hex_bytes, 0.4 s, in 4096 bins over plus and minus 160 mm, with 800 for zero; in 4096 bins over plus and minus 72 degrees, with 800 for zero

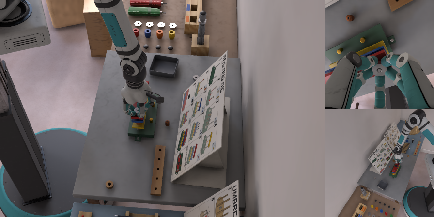R -96 1216 951, 0 100 1, -100 0 -9, 21, tips 0 -19 146, 17 -6 146, 10 15 145, -11 15 146, -18 -6 147. Base. Camera 1346, 0 79 62, 100 0 0

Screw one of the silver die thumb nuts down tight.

8077FD7FA80780891ADBB80072B8748F67858A589B8EC89A7869178B46D97B68AA800800800
